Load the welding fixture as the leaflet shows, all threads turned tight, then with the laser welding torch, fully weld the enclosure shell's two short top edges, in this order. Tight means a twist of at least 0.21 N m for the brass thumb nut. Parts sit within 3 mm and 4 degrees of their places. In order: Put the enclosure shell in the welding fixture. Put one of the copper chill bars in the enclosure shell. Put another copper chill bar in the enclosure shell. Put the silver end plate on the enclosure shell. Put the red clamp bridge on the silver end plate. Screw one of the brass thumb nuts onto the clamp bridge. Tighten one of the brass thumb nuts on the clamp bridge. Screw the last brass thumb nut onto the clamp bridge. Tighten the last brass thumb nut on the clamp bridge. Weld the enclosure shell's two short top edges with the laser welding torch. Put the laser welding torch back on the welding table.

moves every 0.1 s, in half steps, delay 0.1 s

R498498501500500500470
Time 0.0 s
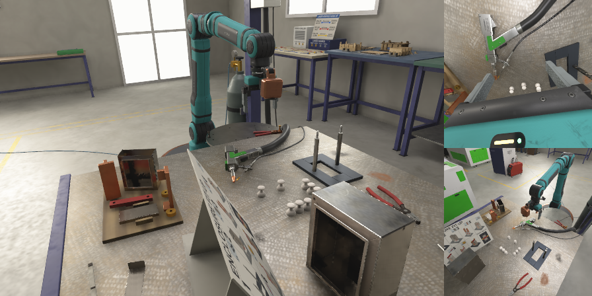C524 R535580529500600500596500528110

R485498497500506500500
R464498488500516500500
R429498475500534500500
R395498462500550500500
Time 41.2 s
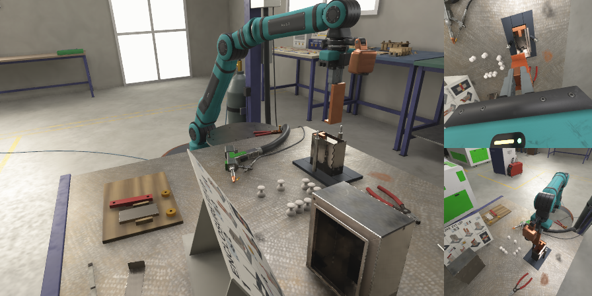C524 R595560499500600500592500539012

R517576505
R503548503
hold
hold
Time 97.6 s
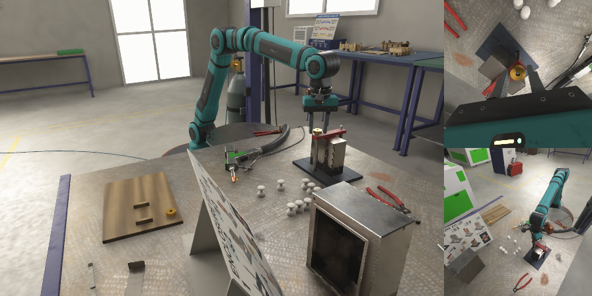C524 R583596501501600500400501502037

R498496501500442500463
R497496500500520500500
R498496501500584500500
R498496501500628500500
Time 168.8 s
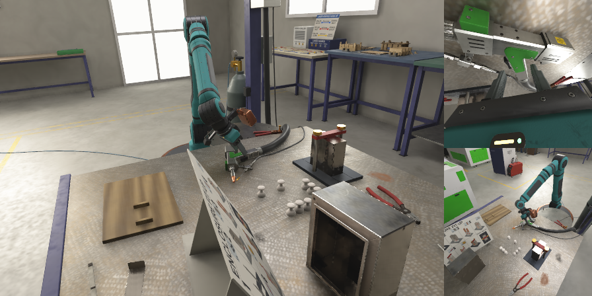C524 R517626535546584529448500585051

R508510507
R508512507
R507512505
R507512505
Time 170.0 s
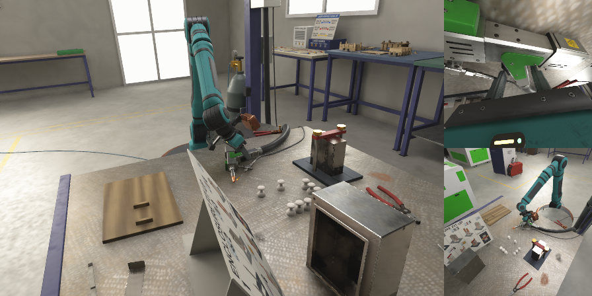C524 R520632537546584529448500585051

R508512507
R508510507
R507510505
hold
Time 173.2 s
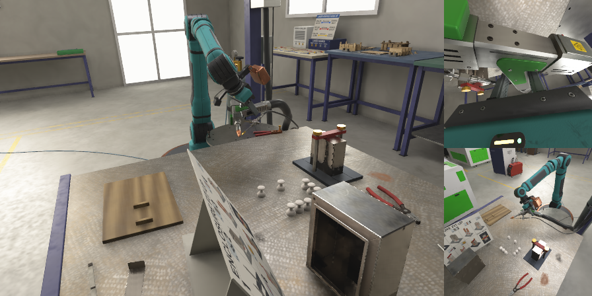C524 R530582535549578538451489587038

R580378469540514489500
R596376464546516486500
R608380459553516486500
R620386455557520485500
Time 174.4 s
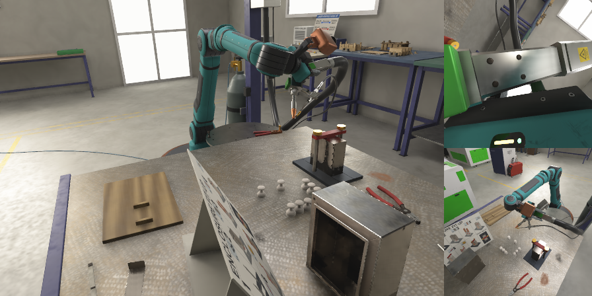C524 R584540514574520564466429561038

R639436434572526481500
R640436431572526481500
R639438430572526481500
R637448428569526480500
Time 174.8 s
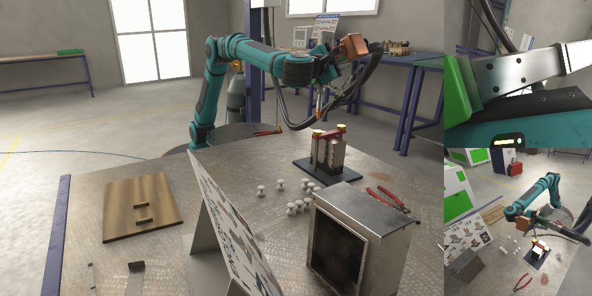C524 R605531503582492557466414537038

R631472430567524482500
R609508441559522484500
R580542456546518486500
R547562472
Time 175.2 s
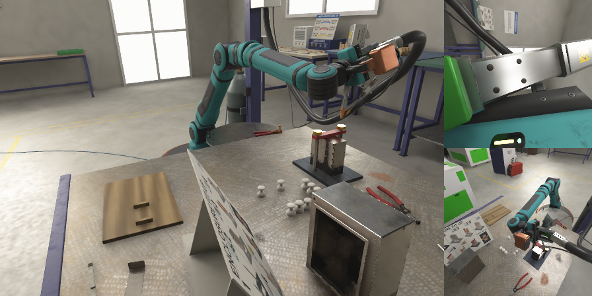C524 R625529493586470542462408512038

R524560486517508492500
R511542494
hold
hold
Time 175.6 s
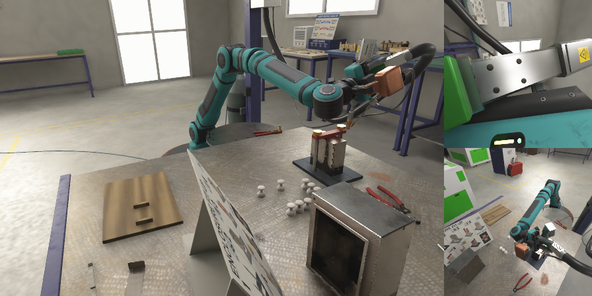C524 R629539491586465537460408506038

hold
hold
hold
hold
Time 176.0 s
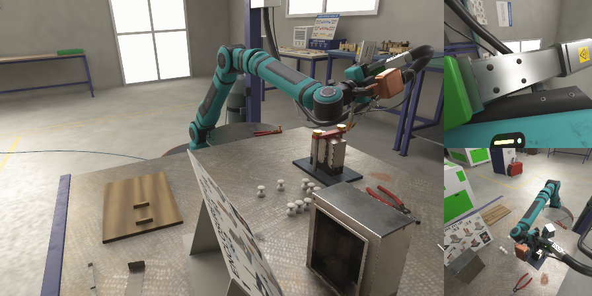C524 R629539491586465537460408505038

hold
hold
hold
hold
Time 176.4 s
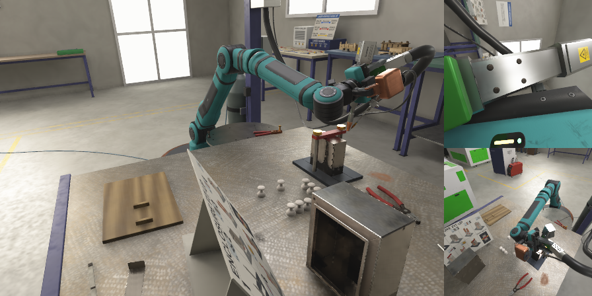C524 R630539491586465537460408505038

hold
hold
hold
hold
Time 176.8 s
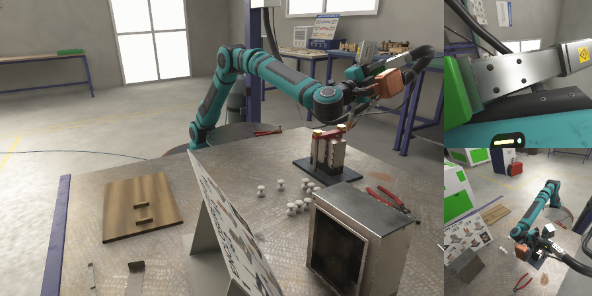C524 R629539491586465537460408505038

hold
hold
hold
hold
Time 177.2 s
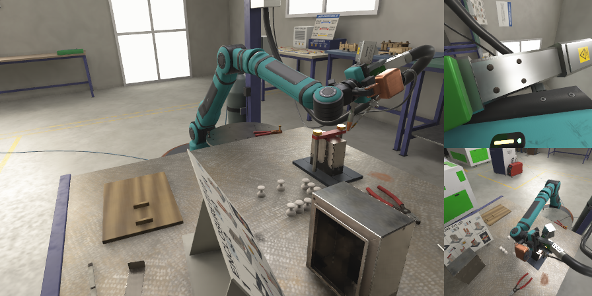C524 R629539491586465537460408505038

hold
hold
hold
hold
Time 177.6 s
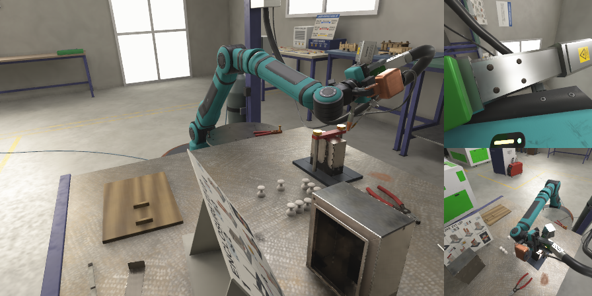C524 R629539491586465537460408505038

hold
hold
hold
hold
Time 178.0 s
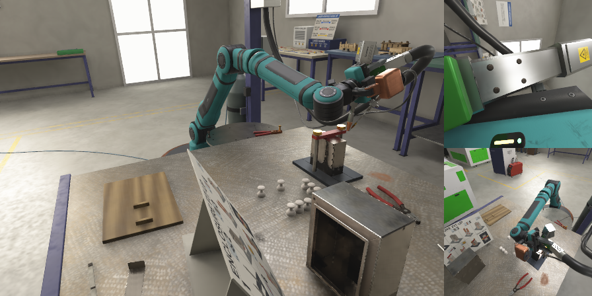C524 R629539491586465537460408505038

hold
hold
hold
hold
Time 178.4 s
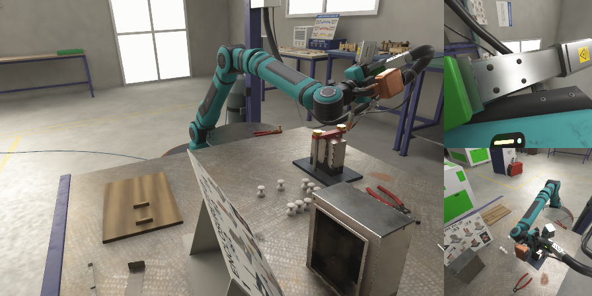C524 R629539491586465537460408505038

R499508498508504501500
R497526497513506503500
R491538492515508503500
R483538488515508503500
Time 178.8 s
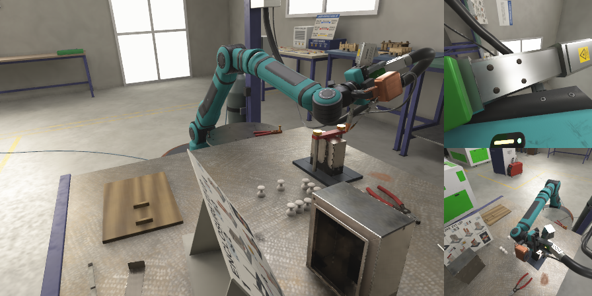C524 R629542490587465535462408503038

R473526486
R465514485
R459506484
R459502484
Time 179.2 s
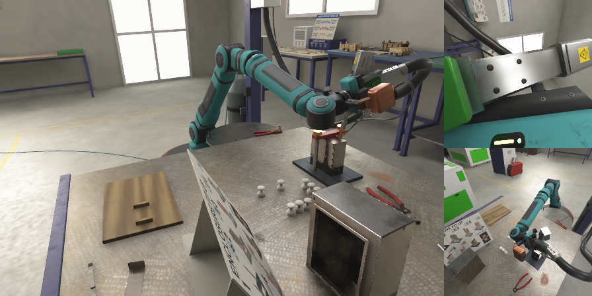C524 R626547488589466532464407500038

R462502484
R466502486
R477500490
R486496496
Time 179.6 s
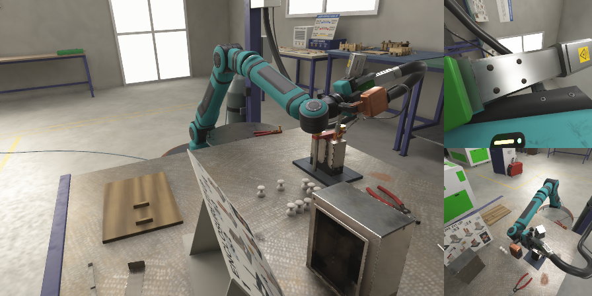C524 R620549486589466532464407500038

hold
hold
hold
hold
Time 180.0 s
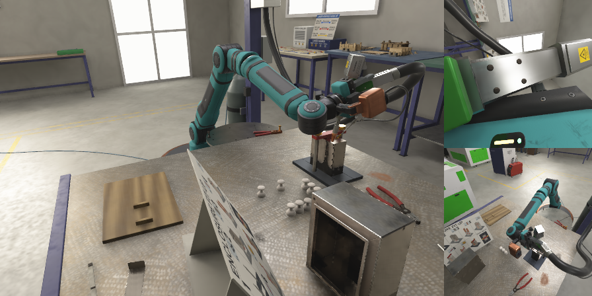C524 R619549485589466532464407500038

hold
hold
hold
hold
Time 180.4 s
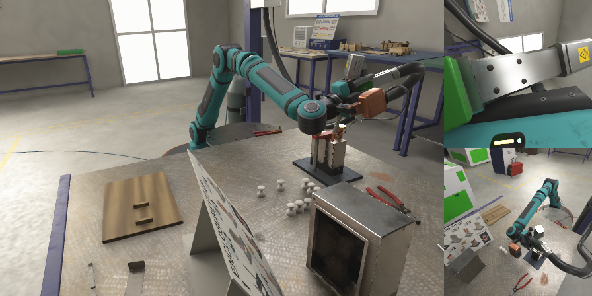C524 R619549485589466532464407500038

R500494497
R501494494
hold
hold
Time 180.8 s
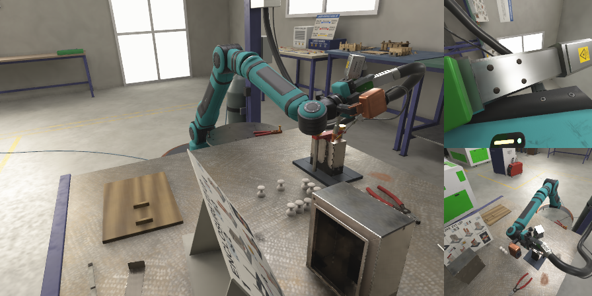C524 R619550485589466532464407500038

hold
hold
hold
R498496501
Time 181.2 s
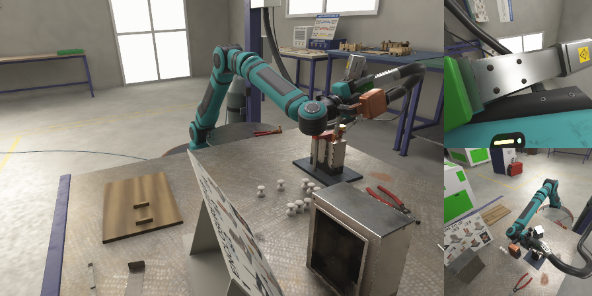C524 R619550485589466532464407500038

R498500501
R498502501
R498502501
R501500502
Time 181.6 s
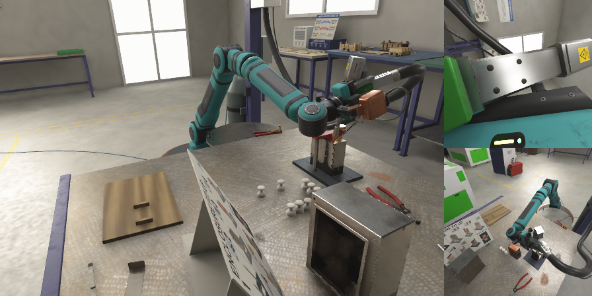C524 R619551485589466532464407500038

hold
R504494502
R504490502
R505490503
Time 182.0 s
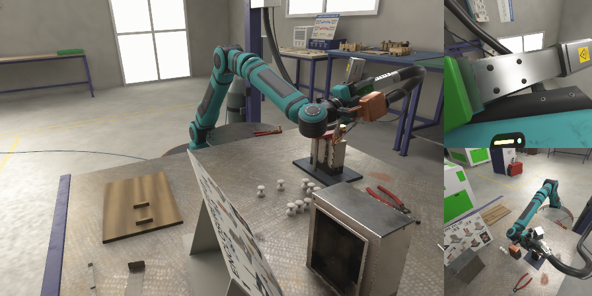C524 R620552485589466532465406500038

R505490503
R505490503
R505490503
R505490503
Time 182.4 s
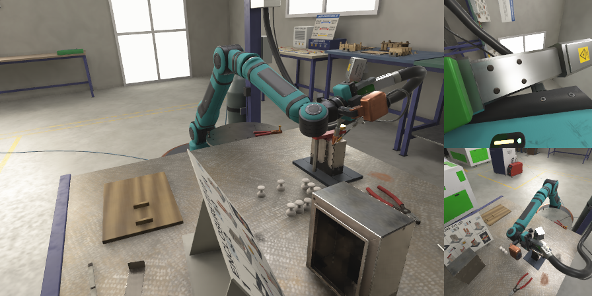C524 R620552485589468532466406500038

R507490505
R507488505
R508488504
R508488504
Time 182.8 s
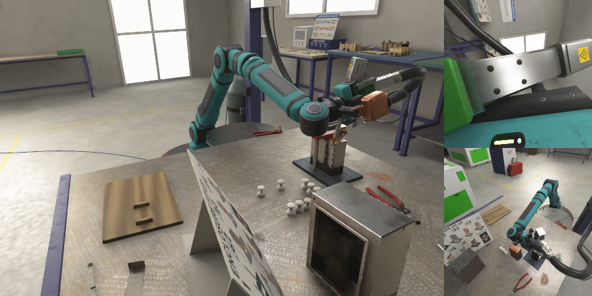C524 R621552485589468532467406500038

hold
R505490503
R507490505
hold
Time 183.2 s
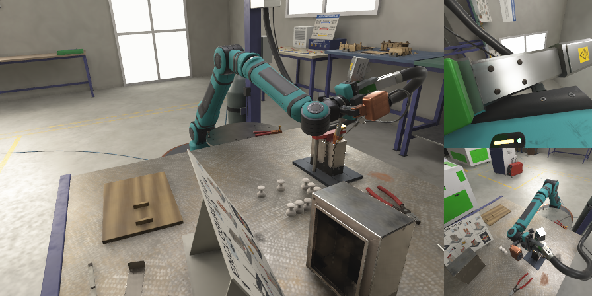C524 R622552486589469533467406501038

R509488505
R508488504
R509488505
hold
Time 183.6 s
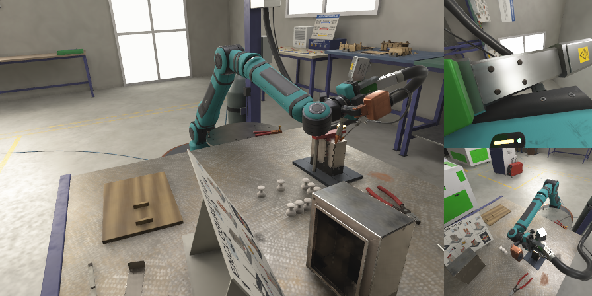C524 R624552487589467532466406500038

R503492503
R504492502
hold
R504492502
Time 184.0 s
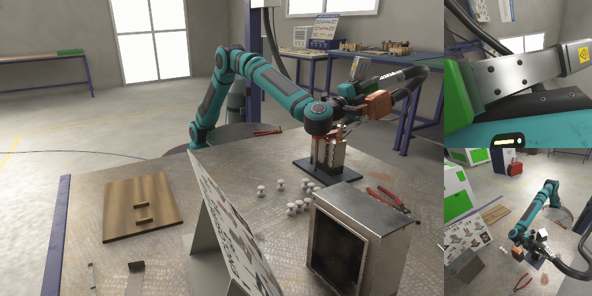C524 R624552487589467532465406500038

R504492502
R505492503
R505492503
R505490503
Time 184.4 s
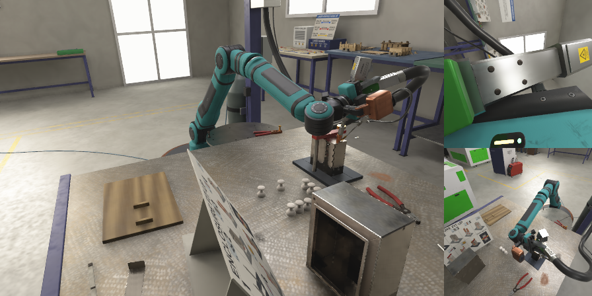C524 R625552487589468532466406500038

R505490503
hold
R505492503
hold
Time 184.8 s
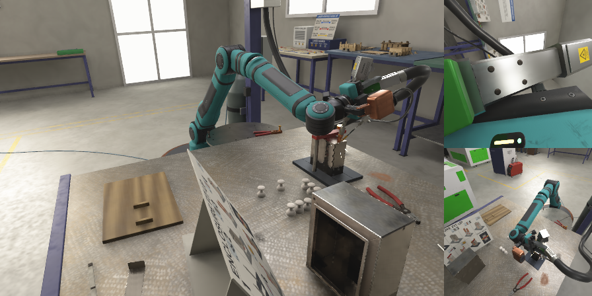C524 R626552487589467532466406500038

R505492503
R505492503
R505490503
R505490503
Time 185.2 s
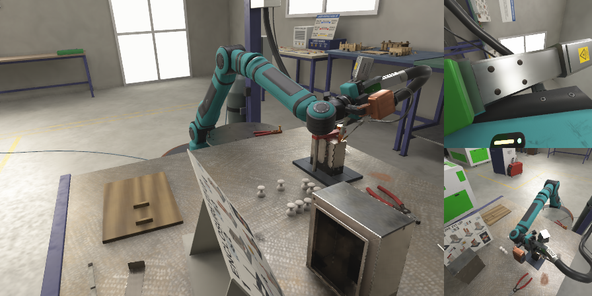C524 R627552488589468532466406500038

R505490503
R505492503
R505492503
R505492503
